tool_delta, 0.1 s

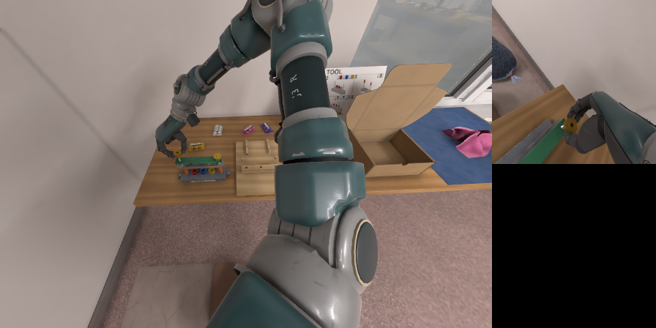R -256 425 408, -1 100 1, -92 0 -39, 22, tips 15 27 124, 25 63 126, 7 64 125, -11 43 56, -22 42 51. Base. Head -54 50. Camera 570, -1 77 63, 100 2 0

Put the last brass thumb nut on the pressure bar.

R501503508499500500485t502516496i498491497m499493497r500500500l501499501 B500500500
